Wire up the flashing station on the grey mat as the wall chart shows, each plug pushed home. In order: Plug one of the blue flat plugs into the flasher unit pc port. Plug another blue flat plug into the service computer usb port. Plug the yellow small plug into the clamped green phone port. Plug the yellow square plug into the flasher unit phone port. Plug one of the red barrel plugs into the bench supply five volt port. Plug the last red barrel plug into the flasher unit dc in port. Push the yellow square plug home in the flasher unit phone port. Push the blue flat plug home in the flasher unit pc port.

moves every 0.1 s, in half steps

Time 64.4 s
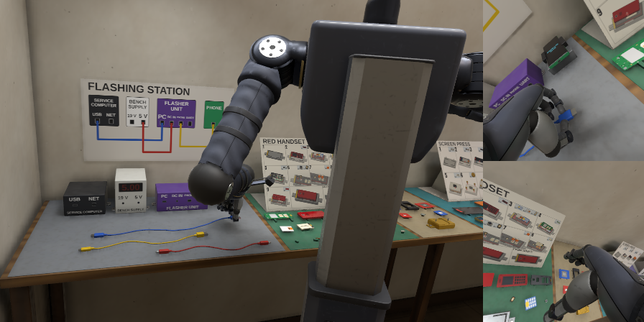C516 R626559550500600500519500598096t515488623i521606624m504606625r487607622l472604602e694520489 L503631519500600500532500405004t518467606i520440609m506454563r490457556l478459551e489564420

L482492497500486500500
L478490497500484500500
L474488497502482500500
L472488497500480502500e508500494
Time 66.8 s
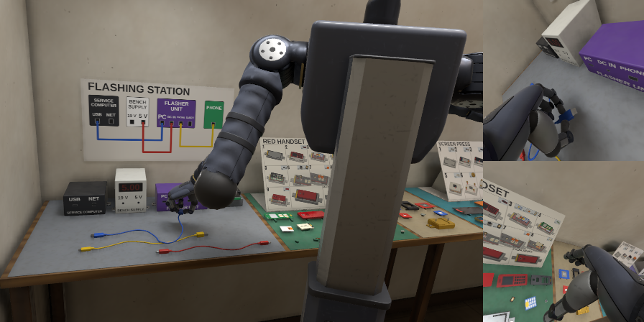C516 R626559550500600500519500598096t515488623i521606624m504606625r487607622l472604602e694520489 L459627511499600504600501494005t518467607i520441609m506454563r490457556l478459551e491569426

L472506493502476500500e494504514
L474506493502476500500
L476506493500478502500
L480506495500482502500
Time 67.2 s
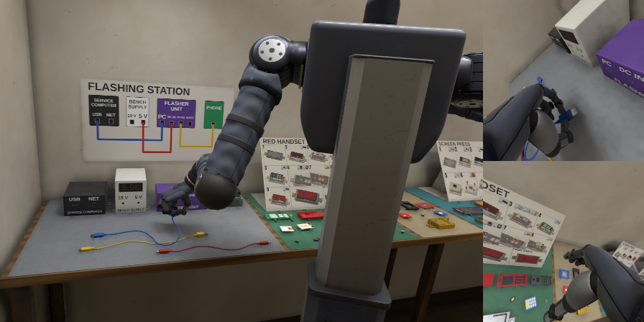C516 R626559550500600500519500598096t515488623i521606624m504606625r487607622l472604602e694520489 L453628509498600505599502511005t518468607i520441608m506454563r490457556l478459551e491570429

R500500500 L482506495502484500500
L484506494502484500500
L486506496502486502500
hold
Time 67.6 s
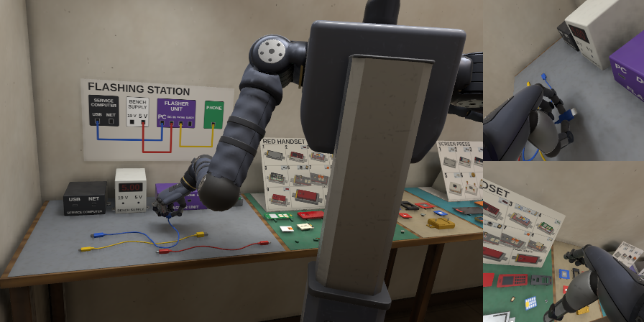C516 R626559550500600500519500598096t515488623i521606624m504606625r487607622l472604602e694520489 L450629508496600506598502522005t518468607i520441608m506454563r490457556l478459551e493572432

hold
hold
hold
L496500510500500498500
L491500522498498498500
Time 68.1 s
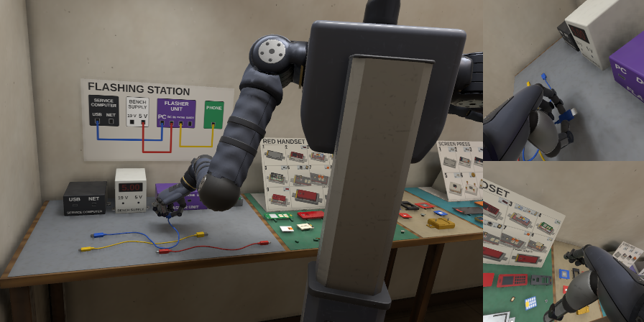C516 R626559550500600500519500598096t515488623i521606624m504606625r487607622l472604602e694520489 L450629509497600506598502522005t518468607i520441608m506454563r490457556l478459551e493573433

L489500530
L489500534498498498500
L489500536498496498500
L487500538500496498500
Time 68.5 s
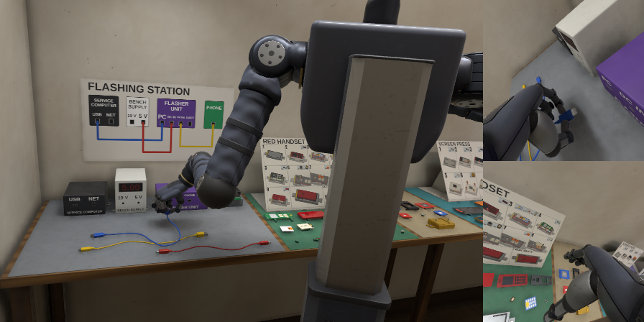C516 R626559550500600500519500598096t515488623i521606624m504606625r487607622l472604602e694520489 L447629516498600505597501524005t518468607i520441608m506454563r490457556l478459551e491575441

L487500540500496498500e485506544
L487498540
L487500540498496498500
L489500536
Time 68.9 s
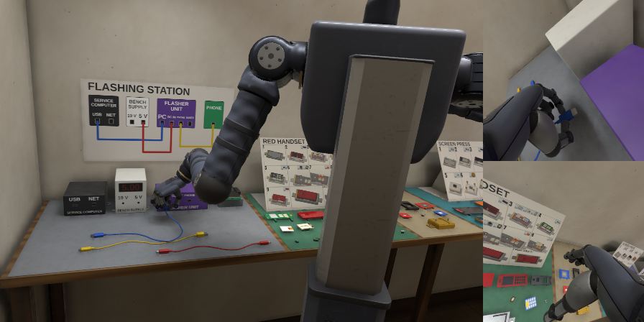C516 R626559550500600500519500598096t515488623i521606624m504606625r487607622l472604602e694520489 L445630525499600504596499527005t518468607i520441608m506454563r490457556l478459551e488576451

L491500530500498500500
L493500522500498500500
L496500512
hold
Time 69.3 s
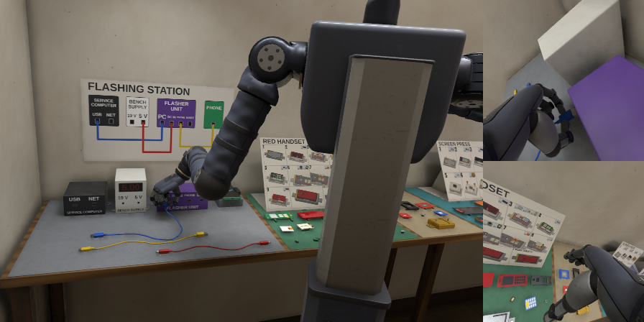C516 R626559550500600500519500598096t515488623i521606624m504606625r487607622l472604602e694520489 L443630530500600504596499528005t518468607i520441608m506454563r490457556l478459551e488577457

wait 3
L500500500
L498500502
L498500504
L498500506
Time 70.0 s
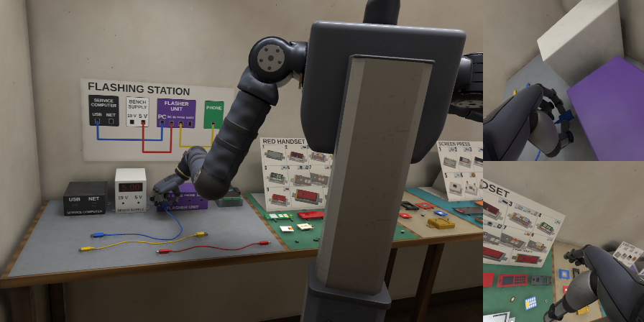C516 R626559550500600500519500598096t515488623i521606624m504606625r487607622l472604602e694520489 L443630531500600504596499528005t518468607i520441608m506454563r490457556l478459551e487577457

hold
L500500504t502487494
L500500504
L500498506
